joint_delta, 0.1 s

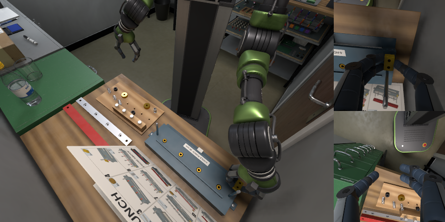R joints 1 -52 134 -41 -82 -88, 147 -294 103, 0 0 -100, -5 100 0, 42, tips 0 -30 146, 12 29 147, -12 29 146. L joints 0 11 83 -37 -78 -111, 562 285 69, 0 -1 -100, 40 92 0, 15, tips 0 16 145, 12 -17 147, -12 -16 147. Torso joints 767. Base. Camera 733 97 604, -55 -17 -82, -33 95 2

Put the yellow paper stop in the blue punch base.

R500500500500500500499t500500500i500500500m500500500 L505500496511505492485t500489496i500509497m500511496 B500500500
